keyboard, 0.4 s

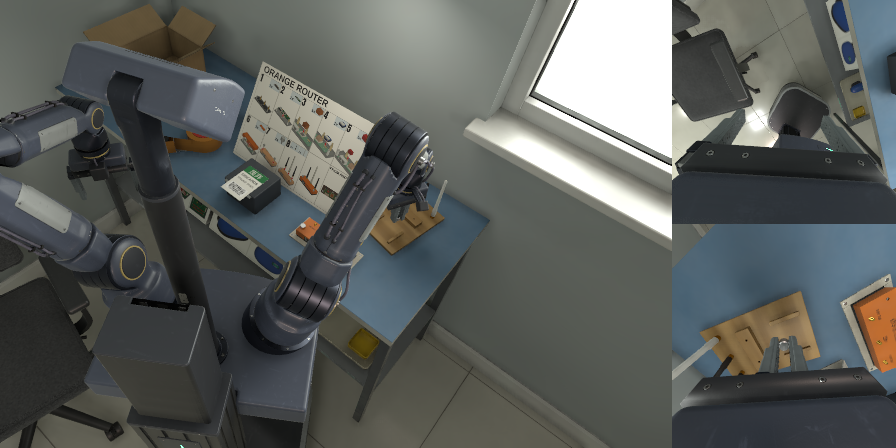R 257 1031 842, 0 100 0, -92 0 -40, 13. L -458 906 776, 0 100 0, 95 0 31, 110. Base. Camera 1119, 7 79 61, 100 -8 0

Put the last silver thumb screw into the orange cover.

R> a43 r5 s31 q40 x13
